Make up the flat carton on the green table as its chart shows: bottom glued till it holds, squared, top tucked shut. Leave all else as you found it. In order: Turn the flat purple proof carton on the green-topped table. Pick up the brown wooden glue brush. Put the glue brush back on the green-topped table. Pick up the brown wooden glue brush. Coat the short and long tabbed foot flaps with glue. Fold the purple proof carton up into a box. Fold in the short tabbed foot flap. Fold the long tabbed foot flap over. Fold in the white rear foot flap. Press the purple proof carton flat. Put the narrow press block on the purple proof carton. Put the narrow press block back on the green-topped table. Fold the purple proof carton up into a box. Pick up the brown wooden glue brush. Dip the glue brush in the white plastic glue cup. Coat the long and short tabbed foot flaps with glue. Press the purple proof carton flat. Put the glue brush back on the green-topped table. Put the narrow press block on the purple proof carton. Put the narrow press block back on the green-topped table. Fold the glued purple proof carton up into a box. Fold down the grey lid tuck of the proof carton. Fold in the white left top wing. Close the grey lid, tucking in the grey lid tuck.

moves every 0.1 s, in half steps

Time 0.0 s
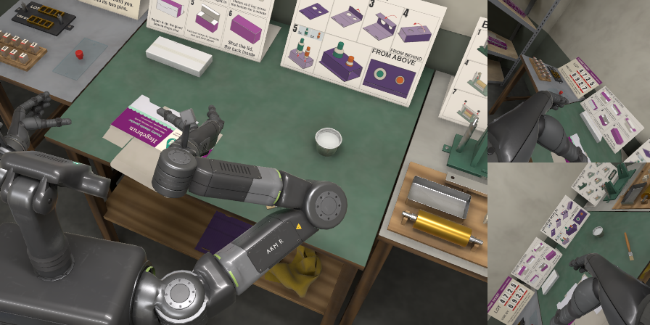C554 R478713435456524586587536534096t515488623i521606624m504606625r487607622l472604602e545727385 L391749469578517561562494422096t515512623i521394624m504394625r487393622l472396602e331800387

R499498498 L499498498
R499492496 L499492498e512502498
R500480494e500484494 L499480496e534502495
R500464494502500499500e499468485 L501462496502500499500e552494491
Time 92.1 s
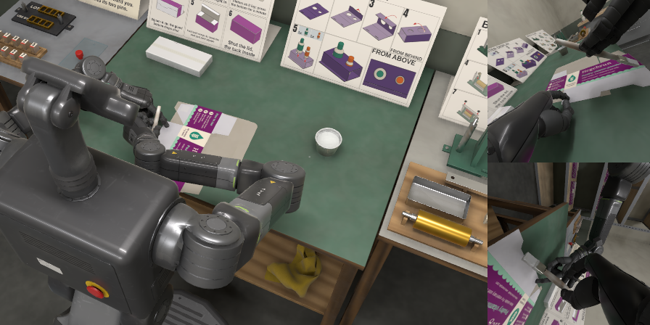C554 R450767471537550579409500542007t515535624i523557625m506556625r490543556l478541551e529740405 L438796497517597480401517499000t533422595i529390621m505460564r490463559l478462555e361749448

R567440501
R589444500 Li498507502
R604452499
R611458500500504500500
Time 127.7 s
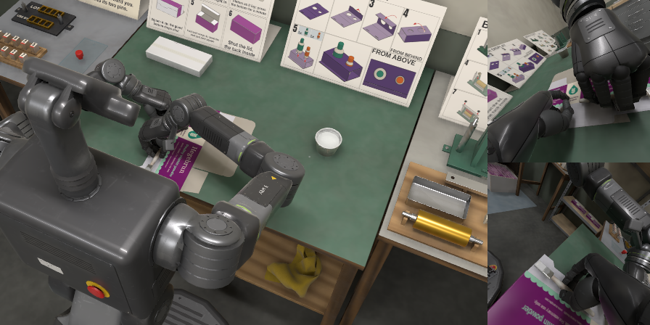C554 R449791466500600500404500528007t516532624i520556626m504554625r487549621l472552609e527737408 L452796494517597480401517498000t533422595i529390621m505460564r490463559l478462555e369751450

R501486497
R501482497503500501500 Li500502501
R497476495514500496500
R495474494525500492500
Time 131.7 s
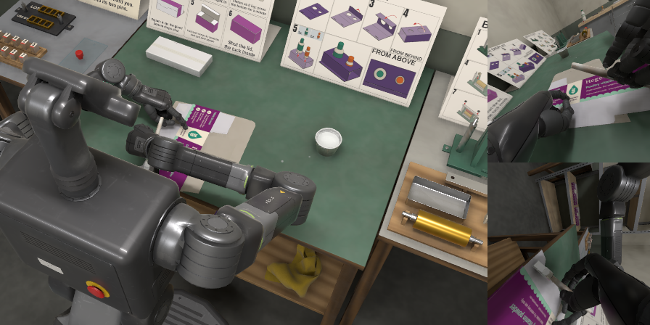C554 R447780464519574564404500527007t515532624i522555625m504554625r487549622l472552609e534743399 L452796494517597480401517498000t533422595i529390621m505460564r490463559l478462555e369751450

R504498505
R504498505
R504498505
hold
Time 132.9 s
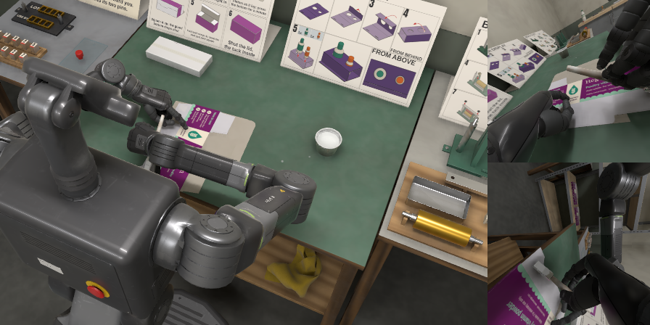C554 R447779465519574564404500527007t515532625i522555625m504554625r488549621l472552609e534742400 L452796494517597480401517499000t533422595i528390622m505460564r490463559l478462555e369751450

R490484487 Li500501500
R479494479
R482502480
R490508489
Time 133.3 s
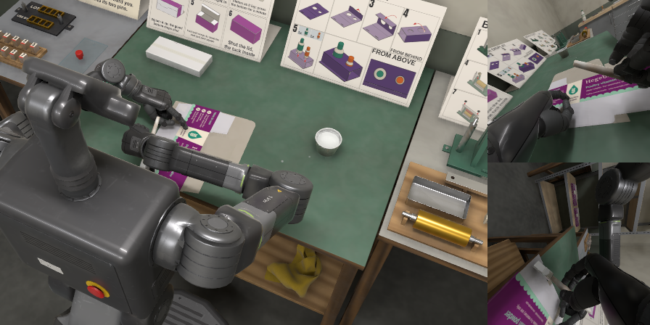C554 R444779463519574564404500527007t515532625i522555625m504554624r488548621l472552609e532743400 L452796494517597480401517498000t533422595i529390621m505460564r490463559l478462555e369751450

R500508496
R501508497
R503504501t501522492r500498499
R504502503
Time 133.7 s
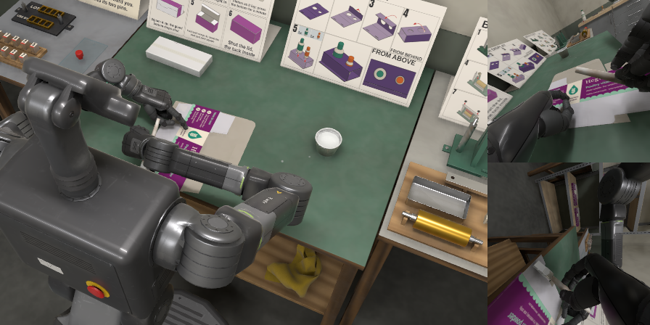C554 R445780463519574564404500527007t515533625i522555625m504554624r488548621l472552609e532744400 L452796494517597480401517498000t533422595i529390621m505460564r490463559l478462555e369751450

R504500505
R504498505
R503498505
R503498505 Li500502501
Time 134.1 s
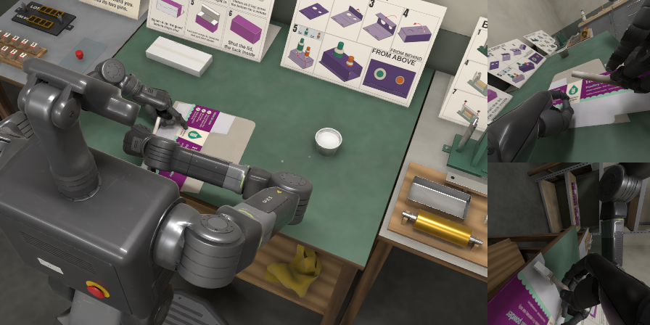C554 R445780464519574564404500527006t515533625i522555625m504553624r488548621l472552609e532744400 L452796494517597480401517498000t533422595i529390621m505460564r490463559l478462555e369751450

R503498505
R504498505
R504498505
R504498505
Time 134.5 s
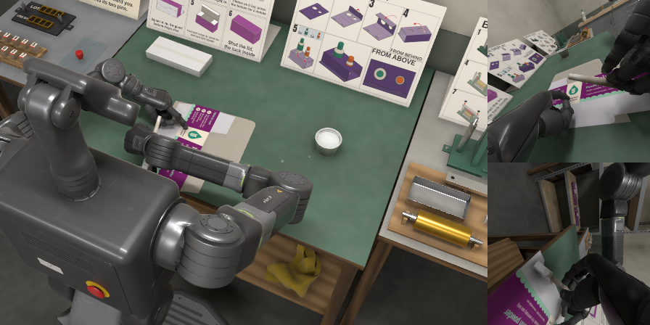C554 R446780466519574564404500527006t515533625i522555625m504553624r488548621l472552609e532744400 L452796495517597480401517498000t533422595i529390622m505460564r490463559l478462555e369751450

R503498505
R502498504
R502498504
R504496503
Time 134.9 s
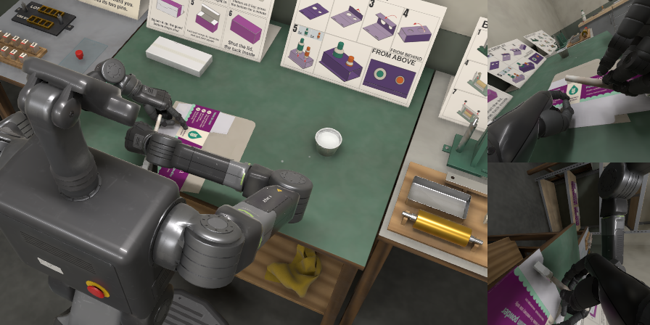C554 R446780467519574564404500527006t515533625i522555625m504553624r488548621l472552609e532743401 L452796494517597480401517498000t533422595i529390622m505460564r490463559l478462555e369751450

R504492503 Li499501500
R503488501
R502486499e502488508
R498486496
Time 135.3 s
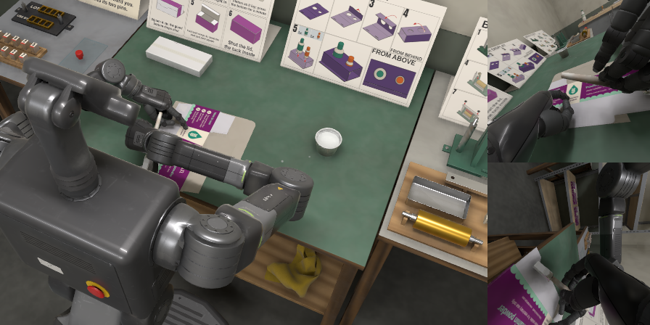C554 R446779467519574564404500527006t515533625i522555625m504553624r488548621l472552609e533742401 L452796494517597480401517498000t533422595i529390621m505460564r490463559l478462555e369751450

R490490483
R478496468t502521492i498486494
R482502471
R490506485
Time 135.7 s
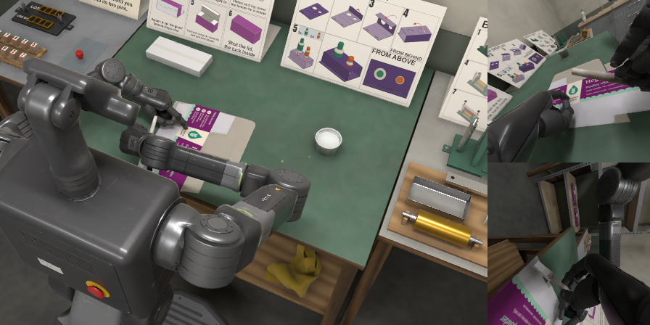C554 R443778463519574564404500527006t515533624i521555625m504553624r488548621l472552609e531743401 L452796494517597480401517499000t533422595i528390621m505460564r490463559l478462555e369751450

R500510496
R501510497 Li500502501
R503506501
R502502504
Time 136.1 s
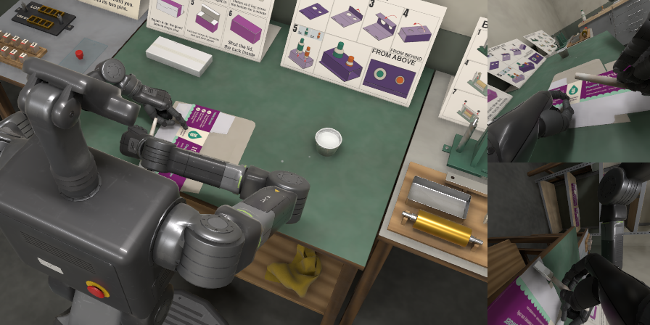C554 R443780463519574564404500527006t515534624i521555625m504553624r488548621l472552609e531744401 L452796494517597480401517498000t533422595i529390621m505460564r490463559l478462555e369751450

R503498505
R503498505
R504498505
R504498505
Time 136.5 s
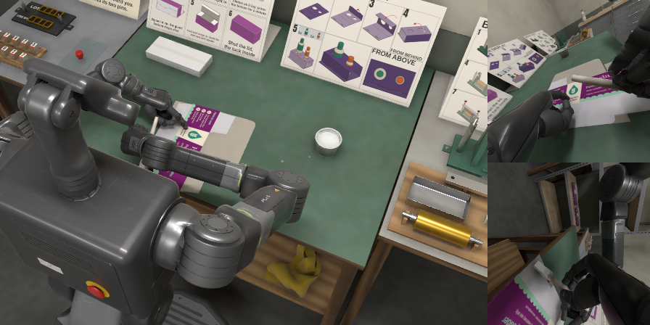C554 R443781465519574564404500527006t515534624i521555625m504553624r488548621l472552609e531744401 L452796494517597480401517498000t533422595i529390621m505460564r490463559l478462555e369751450

R504498505
R504498505
R503498505
R503498505
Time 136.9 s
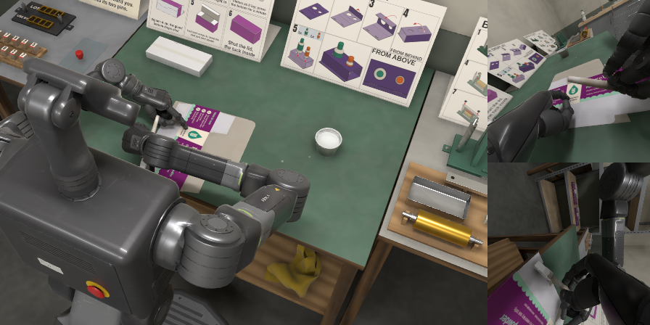C554 R444780466519574564404500527006t515534624i521555625m504553624r488548621l472552609e531743401 L452796494517597480401517498000t533422595i529390621m505460564r490463559l478462555e369751450

R503498505
R504498503
R504498503
R504498503
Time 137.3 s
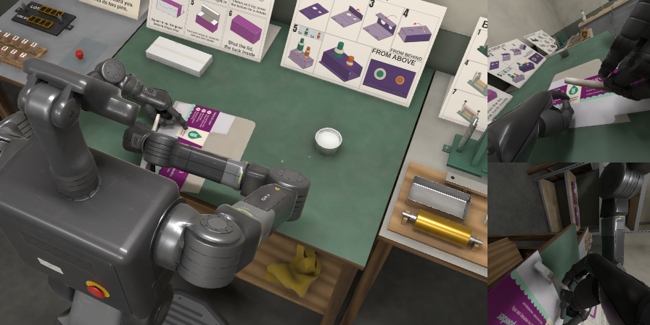C554 R444781467519574564404500527006t515534624i521555625m504553624r488548621l472552609e531743402 L452796494517597480401517498000t533422595i529390621m505460564r490463559l478462555e369751450

R504498503
hold
Rt502515494i499493497m500497499r500501500l500501500
hold
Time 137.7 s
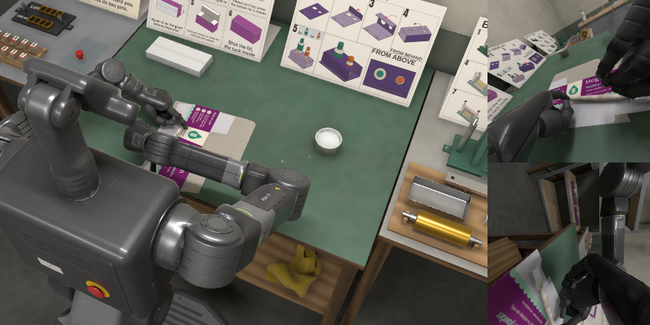C554 R445780468519574564404500527000t515543622i521551624m504550623r488547620l472552609e531743402 L452796494517597480401517498000t533422595i529390621m505460564r490463559l478462555e369751450

Rt500498503i500500502m500500503r500504501
Rt500498503m500500502
Rt501500502
Rt501504499i500496499m500499500 L501498497500500500500
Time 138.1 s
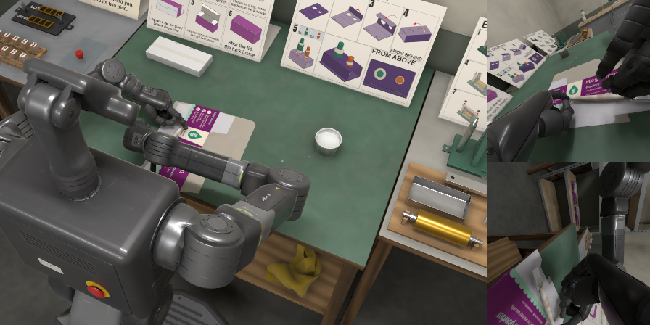C554 R445781468519574564404500527000t514540625i521551626m504550625r488551621l472553609e531743402 L452796494517597480401517498000t533422595i529390621m505460564r490463559l478462555e369751450

Rt502511496i499493497m500498499
Rt501507497i500496498
Rt501503499i500498499m500499500
Rt501503499i500497499
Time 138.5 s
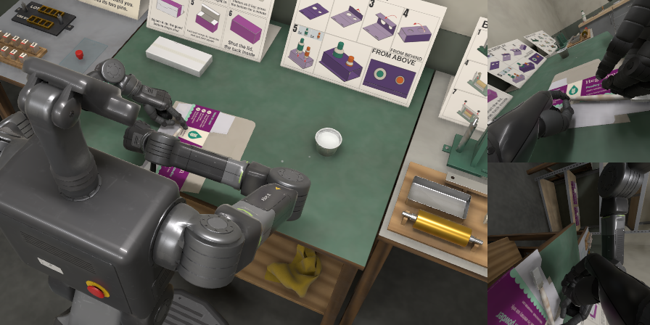C554 R445781468519574564404500527000t514542624i521551626m504550625r488551621l472553609e531743402 L452796494517596480401517498000t533422595i529390621m505460564r490463559l478462555e369751449

R502490499498500501500m500500499r500501500l500501500 Li500501500
R508464503488500503500t501497500i500503500m500506500r499506501l499506500
R516446506478500506500t501489501i500512501m500511501r500508500l500511500
R522450509469500508500t500484501i500516501m500513500r500512500l500516500
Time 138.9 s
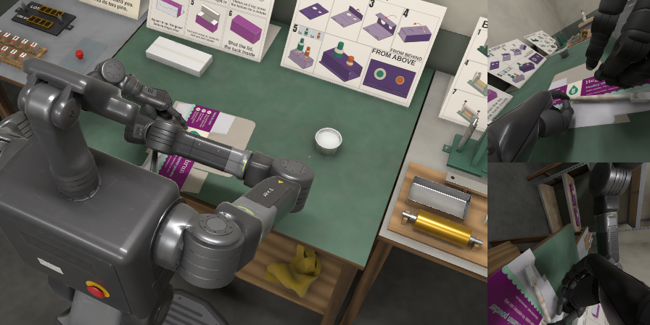C554 R446774468517580557404501527008t515535624i521558626m504558626r488557621l472561609e533738404 L452796494517596480401517498000t533422595i529390621m505460564r490463559l478462555e369751449

R524470509461500512500t500487500i500514500m500513500
R525480510459500513500i500507499r500510500l500507500
R528484511459502513500
R528484511459502513500
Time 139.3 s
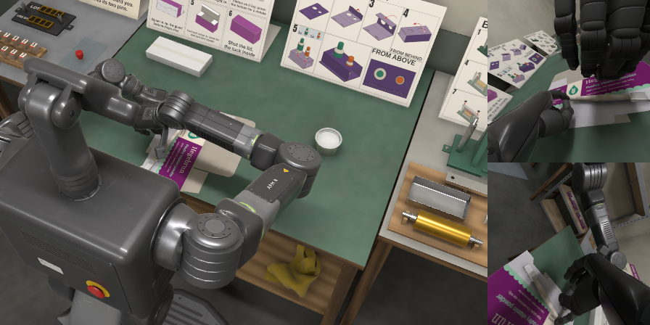C554 R451772470510593534404500528028t515526624i521568625m504568625r488569621l472570609e536729408 L452796494517597480401517498000t533422595i529390621m505460564r490463559l478462555e369751449

R528484511458500513500
R525486510458500513500
R522488509463500511500 Li500501501
R513490505477500507500
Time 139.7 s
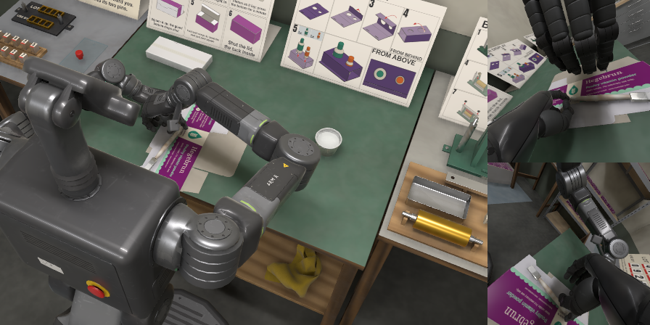C554 R455770471503600509404500528028t515525624i521568625m504568625r488569621l472570610e535725410 L452796494517597480401517498000t533422595i529390621m505460564r490463559l478462555e369751449

hold
hold
hold
L504498505
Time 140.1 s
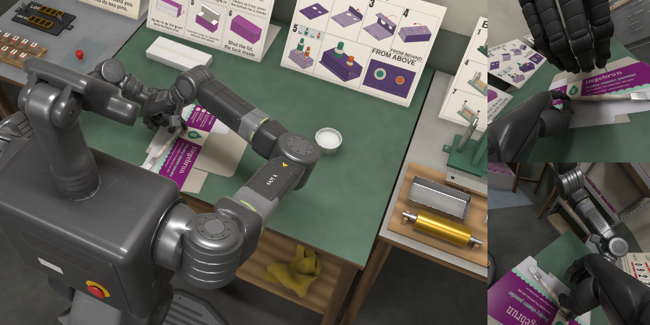C554 R455769471502600507404500528028t515525624i521568625m504568625r488569621l472570610e534725410 L452796494517596480401517498000t533422595i529390622m505460564r490463559l478462555e369751449

L509498514
L511498519i499500500
L511498519
L511498519
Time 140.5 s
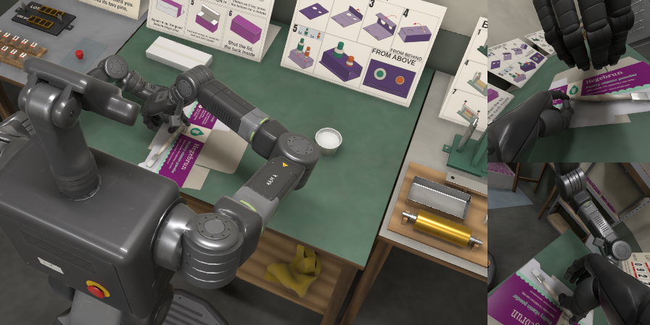C554 R455769471502600507404500528028t515525624i521568625m504568625r488569621l472570610e534725410 L454796498517596480401517499000t533422595i529390622m505460564r490463559l478462555e372751451

L510498517
L505498511
hold
hold
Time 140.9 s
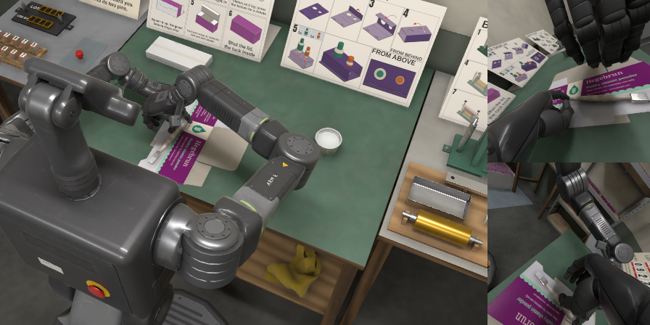C554 R455769471502600507404500528028t515525624i521568625m504568625r488569621l472570610e534725410 L455796500517596480401517499000t533422595i529390621m505460564r490463559l478462555e375750453

hold
L501494497i499501500
L502488499
L502472499
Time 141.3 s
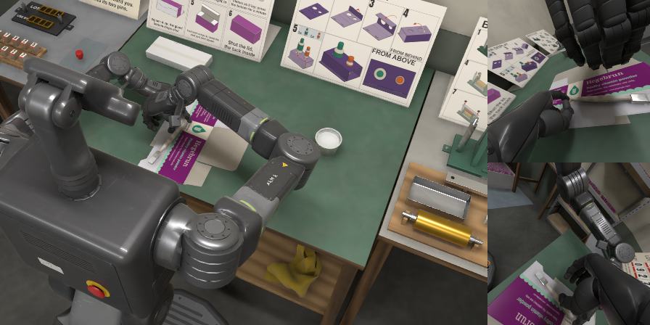C554 R455769471502600507404500528028t515525624i521568625m504568625r488569621l472570610e534725410 L455795500517597480401517498000t533422595i528391622m505460564r490463559l478462555e375750453

L499458503i501500500
R501498497 L483452519
L465454543
L450458562
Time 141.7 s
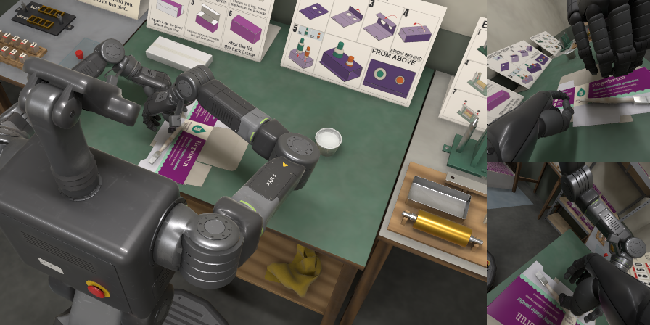C554 R455769471502600507404500528028t515525624i521568625m504568625r488569621l472570610e534725410 L451787506517597480401517498000t533422595i529391621m505460564r490463559l478462555e374747455

L448464567
L448466567
L450468563
L466476540
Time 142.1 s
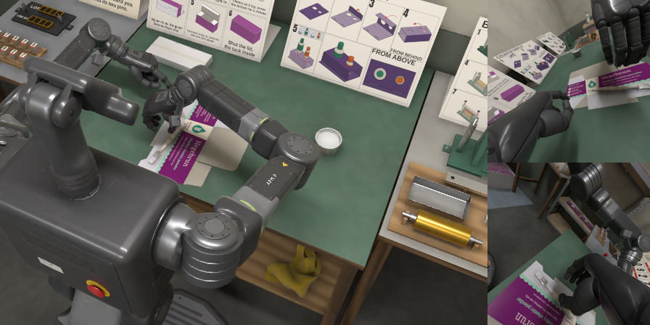C554 R455769472502600507404500528028t515525624i521568625m504568625r488569621l472570610e534725410 L441781519517596480402517498000t533422595i529391621m505460564r490463559l478462555e376739461

hold
hold
hold
L501498497
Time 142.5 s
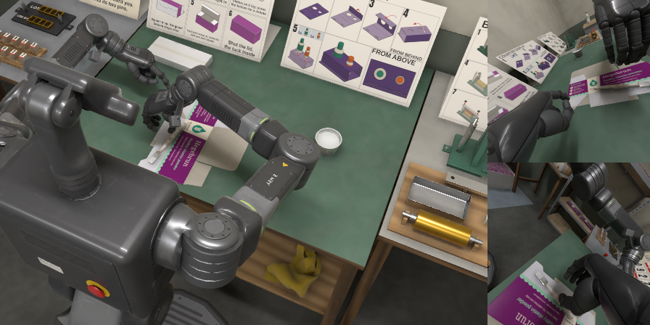C554 R455769471502600507404500528028t515525624i521568625m504568625r488569621l472570610e534725410 L440780520517597480401517498000t533422595i529391621m505460564r490463559l478462555e377738462

hold
R503510505498508501500
R507530519495520503500
R509548529493530503500
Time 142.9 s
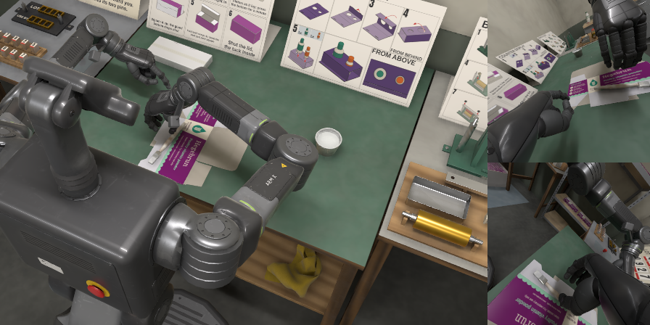C554 R456773474502600505406500535028t515525624i521568625m504568625r488569621l472570610e534726410 L440780520517597480401517498000t533422595i529391621m505460564r490463559l478462555e377738462

R510554535493534503500
R507552530493530503500
R507548519495520503500
R504546509498512501500
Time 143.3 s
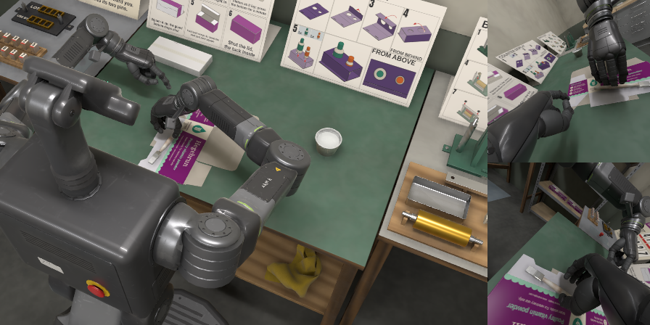C554 R457783479500600500414500551028t515525624i521568625m504568625r488569621l472570610e530731410 L440780520517597480401517498000t533422595i529391621m505460564r490463559l478462555e377738462

R504544503
R502536499
R501524497
R499514498
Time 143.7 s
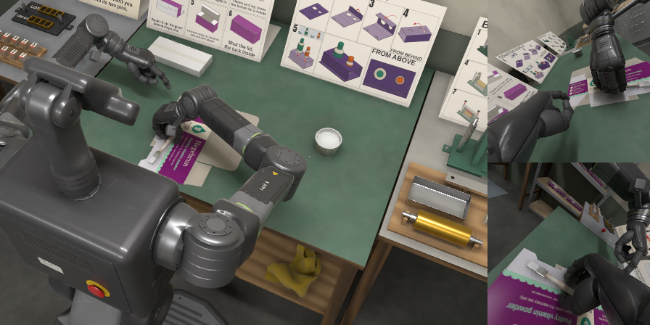C554 R457790479500600500415500552028t515525624i521568625m504568625r488569621l472570610e528734409 L440780520517597480401517498000t533422595i529391621m505460564r490463559l478462555e377738462

R501510497
R501506497
hold
hold
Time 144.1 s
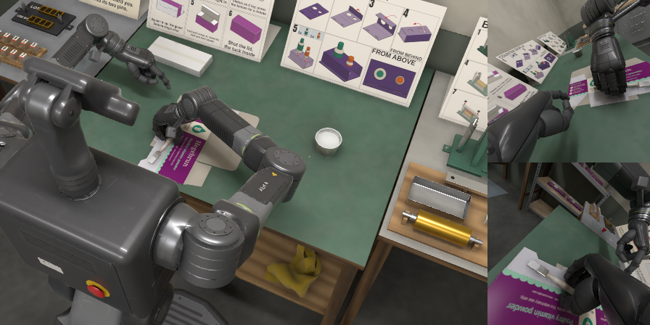C554 R457791479500600500415500552028t515525624i521568625m504568625r488569621l472570610e528735409 L440780520517597480401517498000t533422595i529391621m505460564r490463559l478462555e377738462

Rt500504500i500495500m500495500r500496500l500494500
hold
Rt500504500i500494500m500495500r500496500l501494500
Rt500505500i500494500m500495500r500496500l501494500
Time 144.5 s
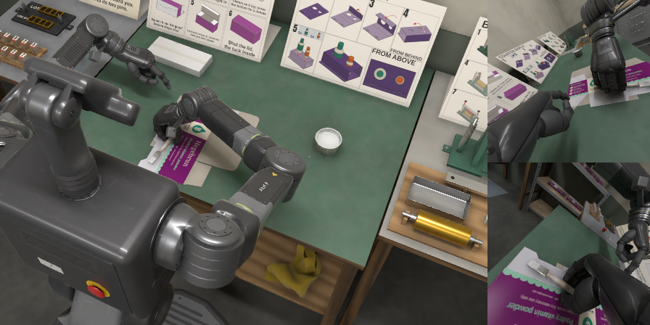C554 R458791479501600500415500552021t515527624i521563626m504563625r488565621l472564610e528735409 L440780520517597480401517498000t533422595i529391621m505460564r490463559l478462555e377738462

Rt500505500i500494500m500495500r500496500l500494500
Rt500506500i500494500m500495500r500496500l500494500
Rt500506500i500494500m500494500r500495500l500494500
Rt500507500i500494500m500494500r500495500l500494500
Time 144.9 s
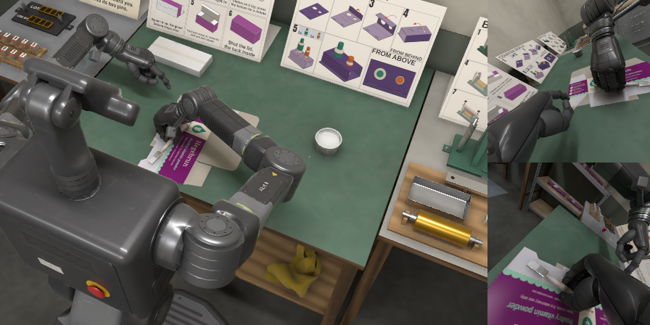C554 R458791479501600500415501552012t515529625i522556626m504556626r488559621l472556610e528735409 L440780520517597480401517498000t533422595i529391621m505460564r490463559l478462555e377738462

Ri500498499m500494499r500495500
Rt500507498i499497498m500499499r500493500l500496499
R501504497t501513496i499494498m500499499r500492500
Rt501518494i499492497m501498498
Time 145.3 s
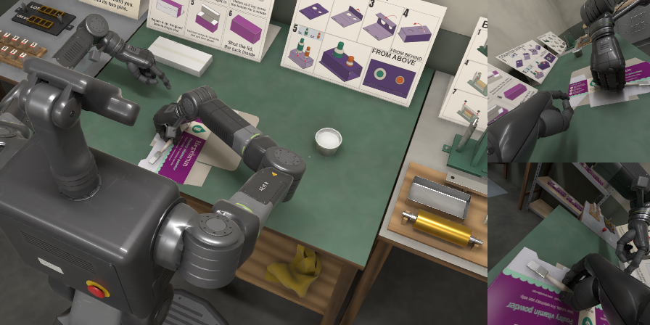C554 R458791480501600500415501552009t515531625i521555626m504554625r487551622l472551609e528735409 L440780520517597480401517498000t533422595i529391621m505460564r490463559l478462555e377738462

Rt501519494i499490497m501497498
hold
Rt501517495m500497499r501497498
hold
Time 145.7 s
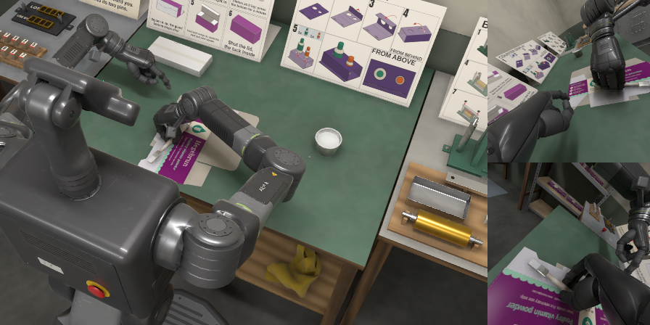C554 R457791480501600500415500552008t515531625i521555626m504554625r488550622l472551609e528735409 L440780520517597480401517498000t533422595i529391621m505460564r490463559l478462555e377738462

hold
R501496497i500490496r500499499 L502504466
R501488497 L504510434
R501482497e504488505 L503516408
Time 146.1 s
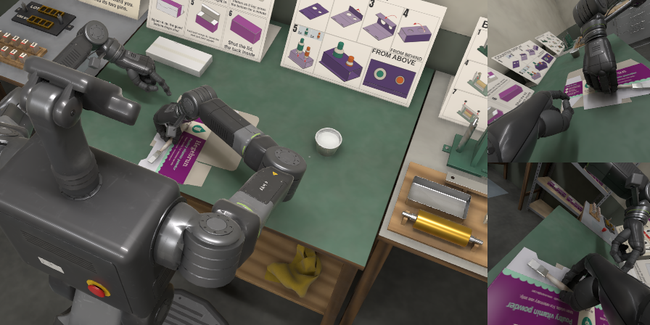C554 R457790480501600500415500552008t516531625i522555626m504554625r487551621l472551609e528735409 L440782512517597480401517498000t533422595i529391621m505460564r490463559l478462555e373741459

R500474496e507484506 L502510411
R501458497e510478506 L501508437
R504438498e512472507 L502502472
R518422500504500498500e522462505
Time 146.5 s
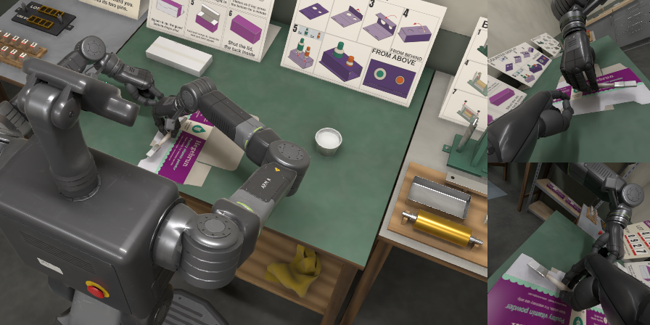C554 R458781480500600500415500552008t516531625i522555626m504554625r487551621l472551609e530731410 L440783503517597481401517498000t533422595i529391621m505460564r490463559l478462555e364746452

R537424498506502495500e535460499
R565438498513504490500e552462484
R592456498517506485500
R609466497520508482500
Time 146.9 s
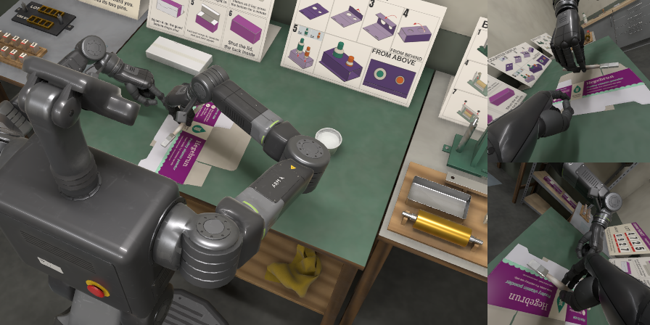C554 R471771480508599509416502555008t516531625i522555626m504554625r487551621l472551609e539724407 L440783503517597480401517498000t533422595i529391621m505460564r490463559l478462555e364745453

R612470498522508481500
R611472496522508481500
R614472497522508481500
R613472495522508481500
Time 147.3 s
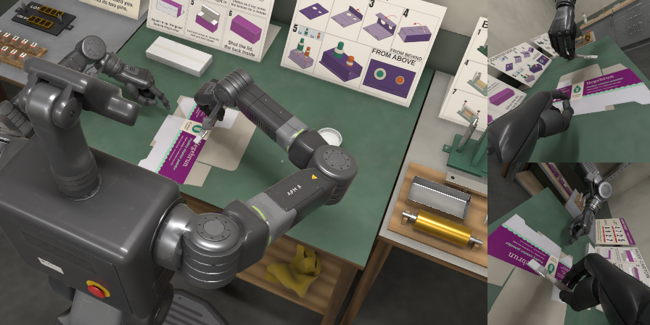C554 R493765480521595523420504559008t516531625i522555626m504554625r487551621l472551609e551720398 L440783503517597480401517498000t533422595i529391621m505460564r490463559l478462555e364745452

R613474495522508481500
R609476492522508481500e549480444
R611476492522508481500
R611476492524510480500
